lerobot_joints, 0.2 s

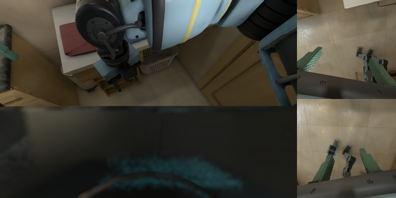R joints 128 1 -91 103 -82 87 -118, 366 79 944, 0 1 -100, 64 -76 0, 61. L joints 107 80 -52 112 99 -115 33, 398 449 1039, 0 0 -100, 0 -100 0, 110. Torso joints 380. Base. Head 0 69. Camera 179 -1 1256, 36 0 -93, 0 -100 0
{"right_j1.pos": 128.0, "right_j2.pos": 1.1, "right_j3.pos": -91.1, "right_j4.pos": 103.1, "right_j5.pos": -81.7, "right_j6.pos": 86.7, "right_j7.pos": -118.5, "right_grip.pos": 55, "left_j1.pos": 107.3, "left_j2.pos": 80.3, "left_j3.pos": -52.3, "left_j4.pos": 112.2, "left_j5.pos": 98.6, "left_j6.pos": -115.0, "left_j7.pos": 33.1, "left_grip.pos": 100, "t1.pos": 380.1, "forward.pos": 0.0, "left.pos": 0.0, "turn_left.pos": 0.0, "pan.pos": -0.1, "tilt.pos": 68.7}

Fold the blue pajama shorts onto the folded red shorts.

{"right_j1.pos": 127.8, "right_j2.pos": 1.0, "right_j3.pos": -91.2, "right_j4.pos": 102.5, "right_j5.pos": -81.7, "right_j6.pos": 86.8, "right_j7.pos": -118.9, "right_grip.pos": 55, "left_j1.pos": 107.2, "left_j2.pos": 80.1, "left_j3.pos": -52.4, "left_j4.pos": 111.6, "left_j5.pos": 98.3, "left_j6.pos": -114.9, "left_j7.pos": 32.8, "left_grip.pos": 100, "t1.pos": 380.1, "forward.pos": 8.3, "left.pos": 6.1, "turn_left.pos": -0.4, "pan.pos": -0.1, "tilt.pos": 68.6}
